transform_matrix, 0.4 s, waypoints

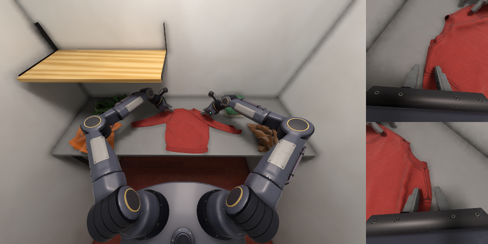R 641 -148 826, 36 50 -79, 82 -58 0, 32. L 670 86 827, 23 -57 -79, -93 -37 0, 33. Base. Head 0 52. Camera 49 0 1469, 61 0 -79, 0 -100 0
right matrix: 0.455 0.816 0.357 0.641 0.643 -0.578 0.502 -0.148 0.616 0.001 -0.788 0.826; gripper: 0.032
left matrix: 0.291 -0.930 0.227 0.670 -0.734 -0.369 -0.570 0.086 0.613 -0.001 -0.790 0.827; gripper: 0.033
base: 0.000 0.000 0.000
head: 0.000 0.908

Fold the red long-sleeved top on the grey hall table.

right matrix: 0.455 0.816 0.357 0.641 0.643 -0.578 0.502 -0.148 0.616 0.001 -0.788 0.815
left matrix: 0.292 -0.929 0.226 0.670 -0.734 -0.369 -0.569 0.085 0.613 0.000 -0.790 0.815
head: 0.002 0.906
